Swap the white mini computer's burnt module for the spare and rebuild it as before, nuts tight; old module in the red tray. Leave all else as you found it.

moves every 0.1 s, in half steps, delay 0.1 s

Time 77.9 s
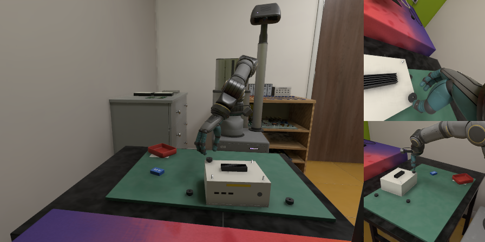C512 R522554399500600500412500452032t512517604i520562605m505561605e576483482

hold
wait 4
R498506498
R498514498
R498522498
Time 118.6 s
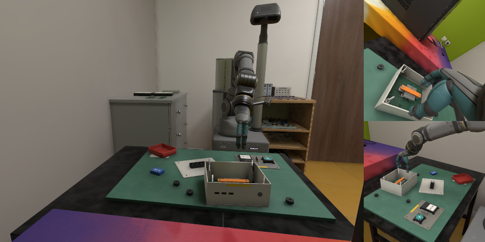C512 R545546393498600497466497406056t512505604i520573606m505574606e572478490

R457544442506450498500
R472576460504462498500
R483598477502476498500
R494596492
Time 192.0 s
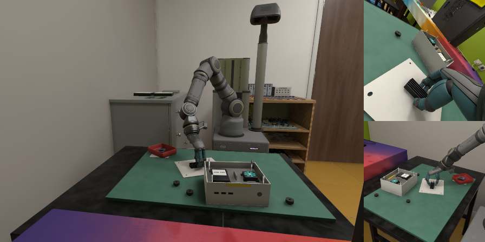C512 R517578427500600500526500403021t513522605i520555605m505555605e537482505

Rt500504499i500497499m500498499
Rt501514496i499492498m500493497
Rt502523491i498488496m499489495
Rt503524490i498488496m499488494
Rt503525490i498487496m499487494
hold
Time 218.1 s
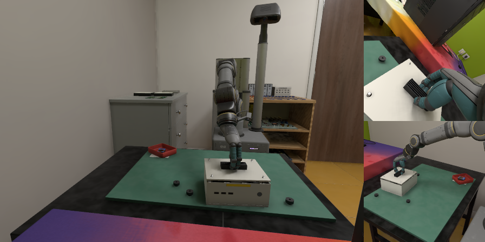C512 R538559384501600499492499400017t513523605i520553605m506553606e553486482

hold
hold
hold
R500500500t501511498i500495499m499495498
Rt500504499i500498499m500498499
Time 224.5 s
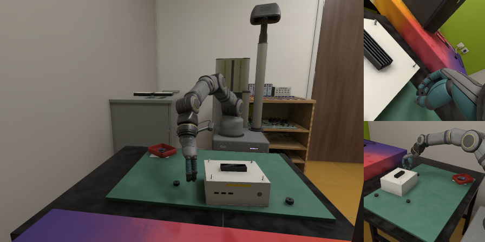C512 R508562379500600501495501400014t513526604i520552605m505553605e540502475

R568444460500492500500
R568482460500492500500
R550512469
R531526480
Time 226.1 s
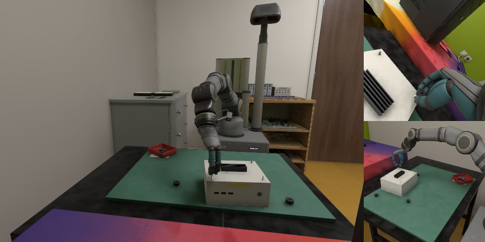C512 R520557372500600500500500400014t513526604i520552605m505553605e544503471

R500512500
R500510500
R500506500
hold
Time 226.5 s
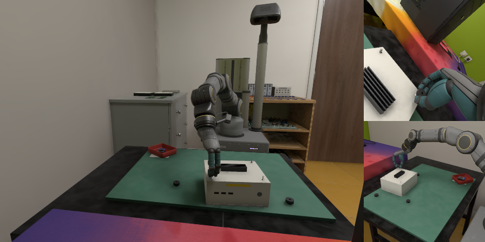C512 R520558372500600500501500400014t513526604i520552605m505553605e544503471

R500502500
hold
hold
hold
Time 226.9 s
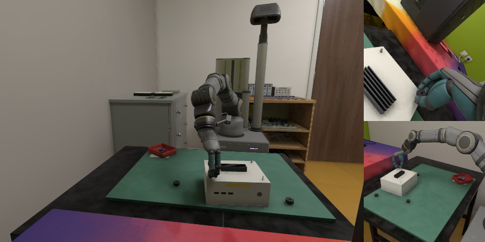C512 R520559372500600500501500400014t513526604i520552605m505553605e544503471

R500504500
R500506500
hold
hold
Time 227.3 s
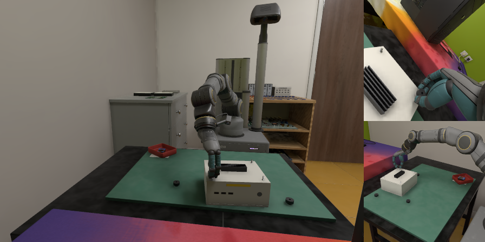C512 R520560372500600500501500400014t513526604i520552605m505553605e544504471

hold
hold
R500502502500516500500t500504499i500499499m500498499
R500502502500532500500t500499500i500499500m500499500
R500502500500544500500i500501500m500501500
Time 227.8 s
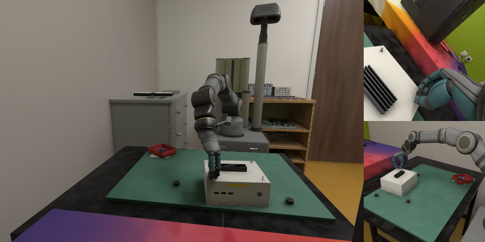C512 R520560372500600500498500400015t513526604i520552605m505554605e545502471

R498500500500544500500t500498500i500502500m500501500
R498500498500534500500t500498500i500503500m500502500
R496496496t500497500i500503500m500503500
R496496492t500494500i500507500m500507499
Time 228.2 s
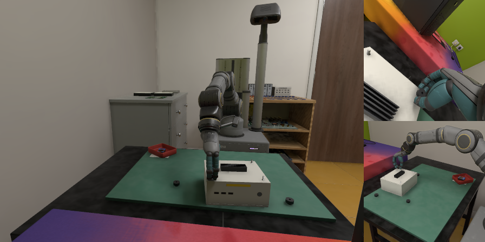C512 R520560372500600500476500403019t513523604i520555605m505556606e550500471

R493496490t500494500
Rm500504500
R498496494
hold
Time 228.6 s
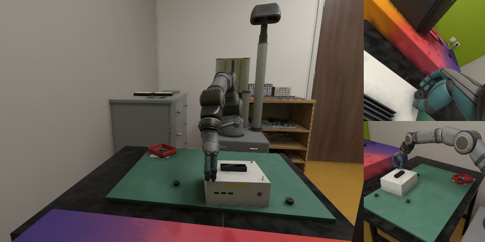C512 R519560370500600500474500403031t513518604i520561605m505562605e550502470

R500498498
hold
hold
R511498489496500500500
R523498477494500502500
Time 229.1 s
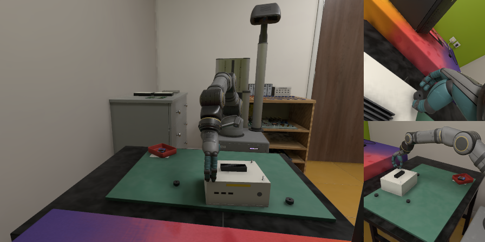C512 R520560370500600500474500403032t513517604i520561605m505562605e550502469

R520496463488500503500
R505496456484500505500
R482496461484500505500t500503500
R462498472488500503500t499504500
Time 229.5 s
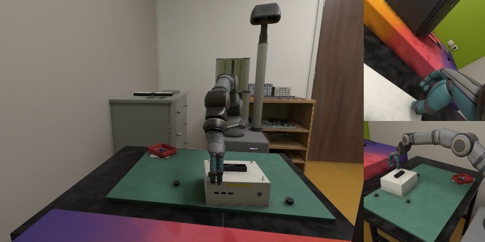C512 R522559364498600493474493404034t514515605i520561605m505562605e551505467

R454498495
R453500517502500500500
R470502536508500498500
R491504545514500497500t497499500
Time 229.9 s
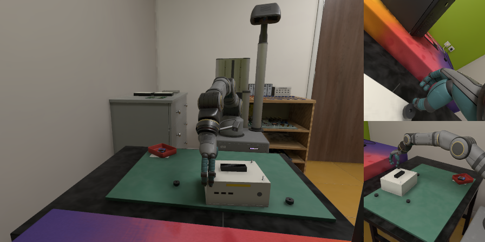C512 R515559364498600492474492404029t513520605i520561605m505562605e548507467

R516504541516500495500t498498500
R536502528t500498500
R544502505t501497500
R543498483498500500500t502498500
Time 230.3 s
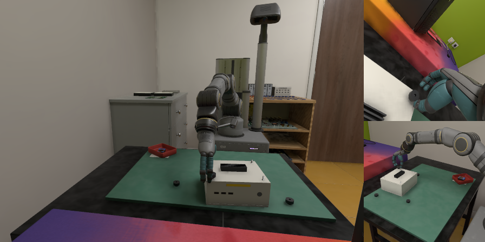C512 R518560370500600498474498403032t510517604i520561605m505562605e549502469

R530496464492500502500t503499500
R509496455486500505500t504502500
R484496459484500505500
R462498472486500503500t501505499
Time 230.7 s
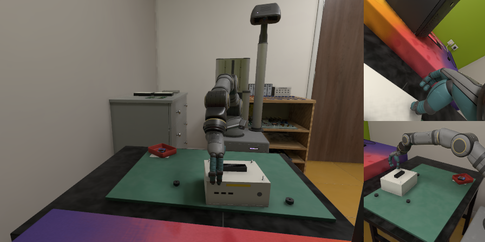C512 R522559364498600493474493404035t515514605i520561605m505562605e551505467

R454498495494500500500t499505499
R455500517502500500500
R472502536510500497500t496501500
R491504545514500497500
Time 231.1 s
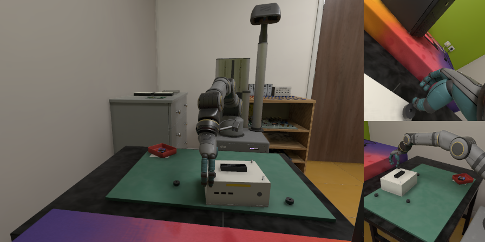C512 R515559364498600492474492404028t514521604i520561605m505562605e548507467

R516504541514500495500t497497501
R536504530512500495500
R544500505506500498500t500496501
R543498483498500500500
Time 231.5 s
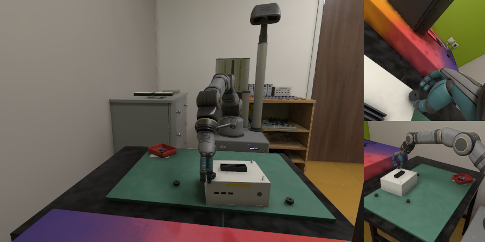C512 R518560370500600498474498403032t510517604i520561605m505562605e549502469

R530496464492500502500t503498500
R509496455486500505500t504501500
R484496459484500505500t503504500
R462498472486500505500t501505500
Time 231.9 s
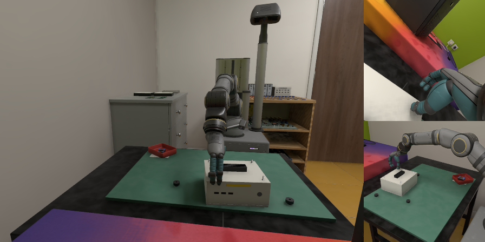C512 R522560364498600493474493404036t514513605i520561605m505562605e551505467

R452498495494500502500t500505499
R453500517502500500500t497504499
R470504536510498497500
R491504545514498495500t496499500
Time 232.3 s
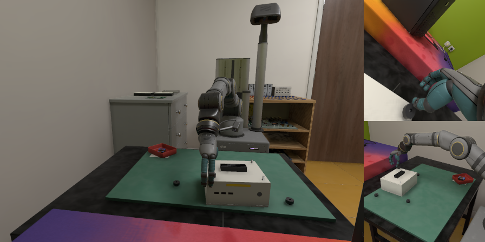C512 R515560364498600492474492404029t514521604i520561605m505562605e548507467

R516504541514498495500t497498500
R534502530512500495500t499497501
R533500518
Rt501498501
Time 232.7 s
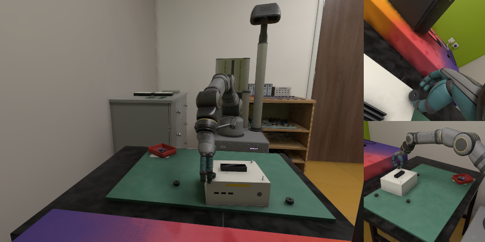C512 R518560370500600499475499403032t510517605i520561605m505562605e549502469

Rt502499500
R502500500502500500500t502500500
hold
R500500500
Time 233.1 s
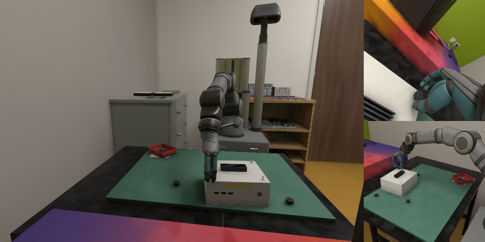C512 R519560370500600500474500403033t512516605i520561605m505562605e550502469

hold
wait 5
R511498487496500500500
R521498475494500502500
R520496461488500503500
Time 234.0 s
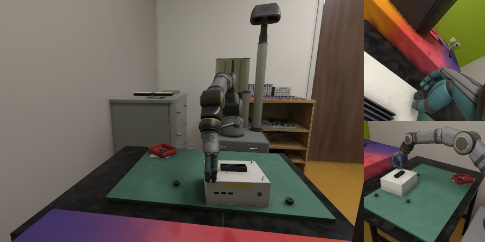C512 R521560369500600499474499403034t512515605i520561605m505562605e550502469

R505496456484500505500
R482496461484500505500t500504500
R462498474486500503500t499504499
R454498497494500500500t498504499
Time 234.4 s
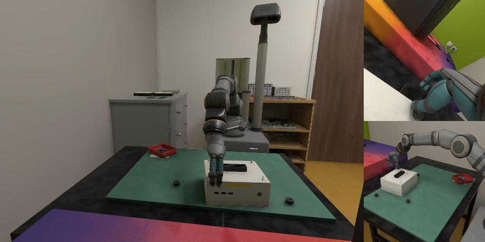C512 R520560363498600491475491404033t515517605i520561605m505562605e550506466

R453500517502500500500
R470502536510500497500
R491504545514500497500t497499500
R516502541514500495500t499498500
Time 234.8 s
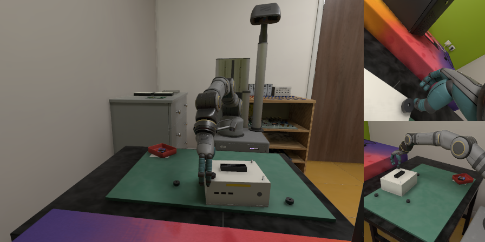C512 R515560366498600494474493404030t512519604i520561605m505562605e548506468

R536502528512500497500
R544502505t501498501
R545500483500500500500t502498501
R530498464492500502500t503499501
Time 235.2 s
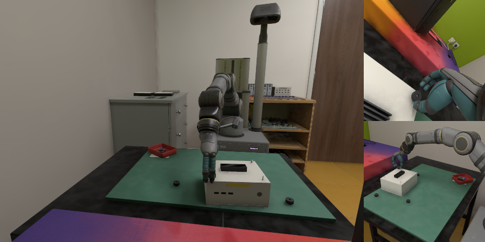C512 R520560369499600499474498403034t510515605i520561605m505562605e550502469

R509496455486500503500t504502500
R484496459484500503500
R462496472486500503500t501505499
R454498495492500502500t500505499
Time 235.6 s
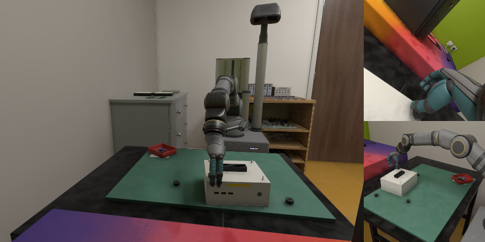C512 R520560363498600492474491404034t516516605i520561605m505562605e550507466

R455500517500500500500t498503499
R470504536510500497500t497501500
R491504547516500495500t496499500
R516504541516500495500t497497501
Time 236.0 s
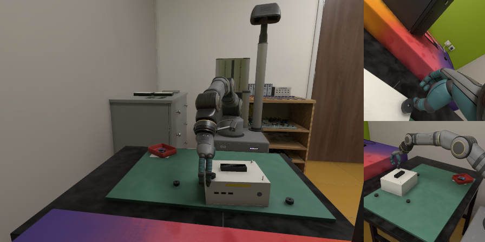C512 R515560366498600494474494404028t513521604i520561605m505562605e548506468

R534502530514500497500
R533500516t500496501
Rt501497500
Rt502498500
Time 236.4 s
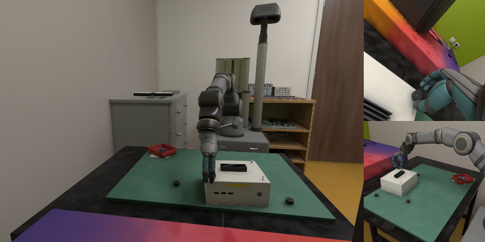C512 R519560370500600500474500403033t511516605i520561605m505562605e550502469

Rt501500500
Rt501501500
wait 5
R502500506500484498500t500506500i500496501m500494500
R505502512500464498500t500512500i500490501m500489500
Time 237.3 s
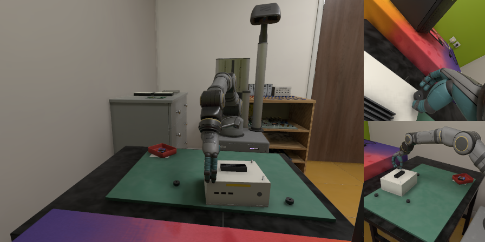C512 R520560370500600500475500403031t512517605i520561605m505561605e550502469

R505502512500428498500t500502500i500496501m500496500
R502500508500402500500t501507498i499500499m500500499
R498498502498414500500t502516494i499497497m500497497
R494498502498444500500t504533486i498483494m499484493
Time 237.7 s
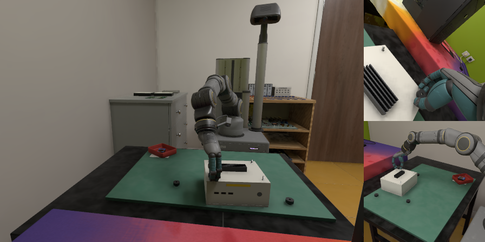C512 R520561372500600501516501401018t513525604i520555605m505555604e542509470

Rt504532486m499483494
R498498500500496500500t503529487
R500498500500524500500i497486495m500486494
R500498502500554500500t502528486m500486493
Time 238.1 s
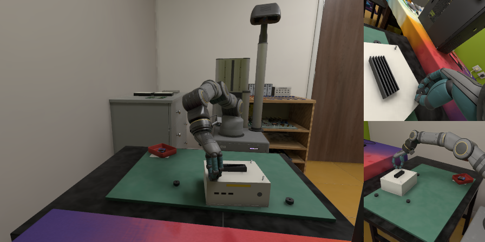C512 R520561372500600500524500403011t514528604i521552605m505552605e540512469

R500500504500584500500
R500500504500604500500
R500502504500618500500
R498500502500626500500
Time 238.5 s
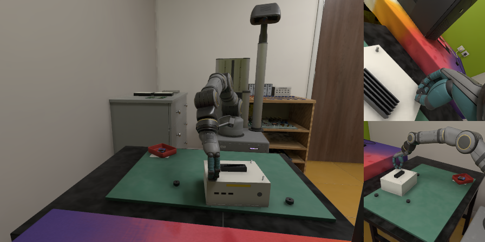C512 R520561372500600500477500403011t514529604i520552605m505553605e549500471

R498498502500628500500
R496498500500626502500
R496498500500616504500
R496498500500602504500
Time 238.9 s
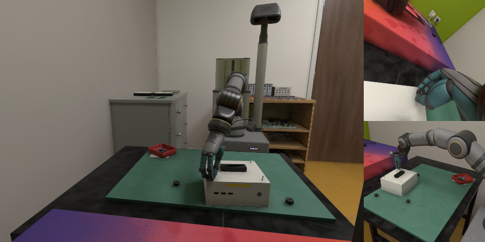C512 R520561372501600500423501437011t513529604i521552605m505553605e564504464

R498498500500572504500
hold
hold
R498498502500506500500
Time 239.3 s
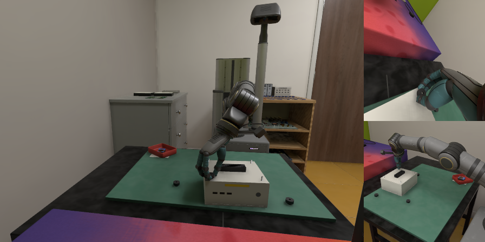C512 R520561371500600500407500463011t510529603i520551605m506554605e565514460

Rt508527487i497488495
hold
R498498502500498500500t507521491i498491496m499487494
R498498502500486500500t502508498i499497499m500496499
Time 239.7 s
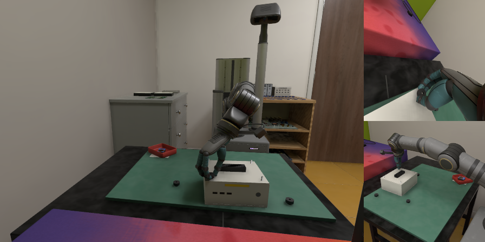C512 R520561371500600500407500464012t510528603i520551604m506554605e565514460

R498496502500476500500t499500500i500501500m500501500
R500496502500476500500t499499500i500501500
Rt500499499i500502500m500502500
Rt500499499i500502500m500502500
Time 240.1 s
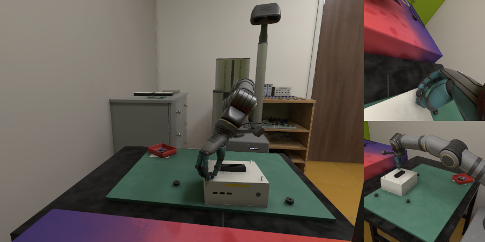C512 R520560372499600500411499454017t510526604i521554605m506556605e565509461

R500498500500496498500t500494500i500505500m500506500
Rt502491501i499509500m500507500
Rt502493501i499507500m500504500
R500500502t502496500i499503500
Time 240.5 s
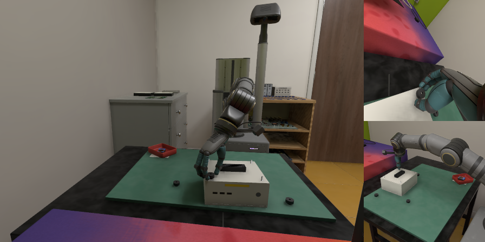C512 R520560372500600500412500453031t511518604i520562605m506562605e565509461

hold
Rt501499500
hold
R500496500
R500484500
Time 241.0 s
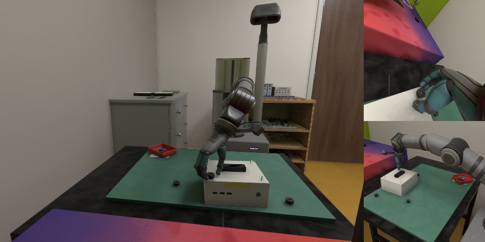C512 R520560372500600500412500453033t512517604i520562605m506562605e565509462

R500468502500498500500
R509450510500486500500
R519438517500472500500
R532440528500458500500
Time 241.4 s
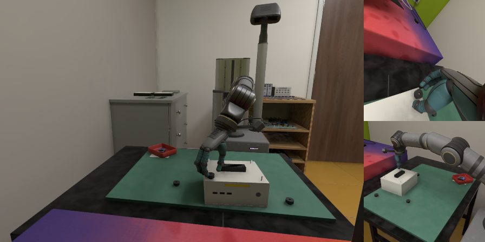C512 R521556372500600500413500450033t512517604i520562605m506562605e566504464

R540452536500450500500
R547466541500446500500
R551476545500446500500
R551484545500446500500
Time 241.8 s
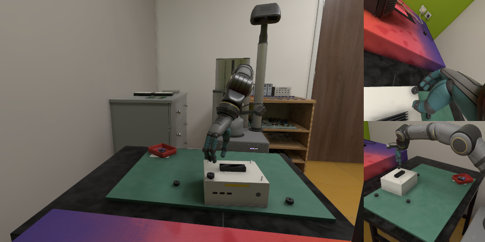C512 R526549377500600500429500430033t512517604i520562605m506562605e568491473

R553490547500446500500
R553494547500444500500
R553496547500444500500
R553500547500444500500
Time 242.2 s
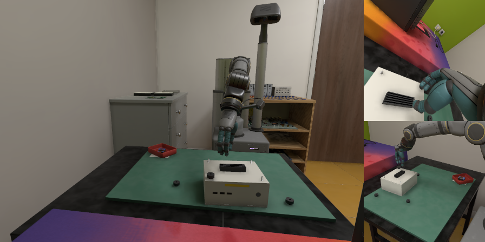C512 R535547385500600499452499412033t512517604i520562605m506562605e566482484

R551502545500446498500
R553504545502446498500
R551504545502446498500
R551506545502446500500
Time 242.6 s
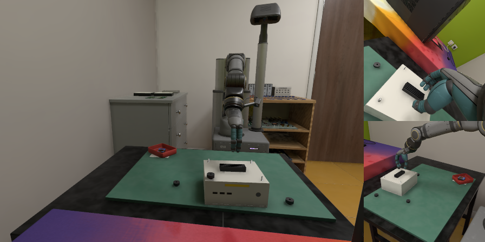C512 R543547392500600500479500402033t512517604i520562605m506562605e564478492

R551510545500444500500
R551512545500444500500
R551516543500444500500
R551520543500444498500
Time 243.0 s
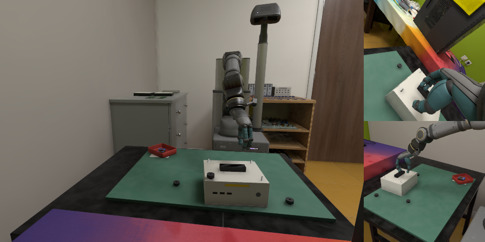C512 R551549399500600500508500400033t512517604i520562605m506562605e562475497

R549524541500446498500
R547528541500444498500
R544532539500446500500
R542540538500444500500
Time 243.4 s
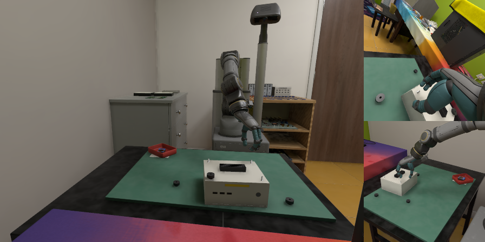C512 R558553405500600500536500407033t512517604i520562605m506562605e560475499

R538544534500446500500
R534552530500444500500
R530556526500444500500
R523564521500444500500
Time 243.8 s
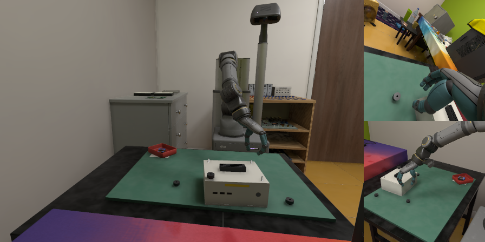C512 R564560410500600500561500421033t512517604i520562605m506562605e557477497

R517566517500448498500
R513564511500460498500
R506556506500472498500
R504538504
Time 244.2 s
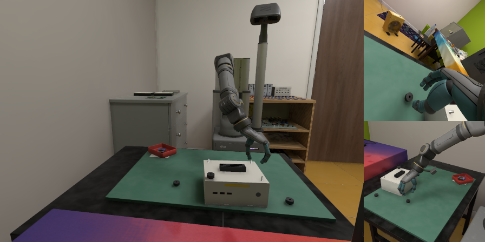C512 R567570413500600500580500439033t512517604i520562605m506562605e551481491

R500522502
R500508500
hold
hold
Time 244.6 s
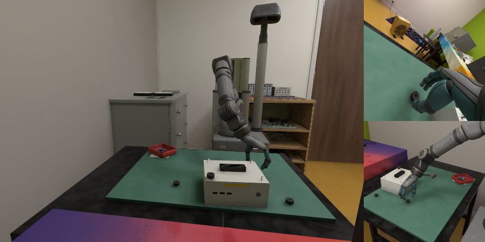C512 R567573413501600500582499443033t512517604i520562605m506562605e549482490

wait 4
R500504500500500502500
R500510500
R500520500
R500526500
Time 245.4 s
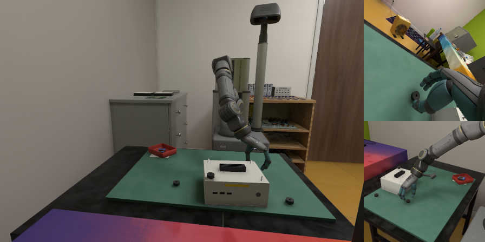C512 R567575413500600500582500443033t512517604i520562605m506562605e549483489

R498526500
R498522500
hold
hold
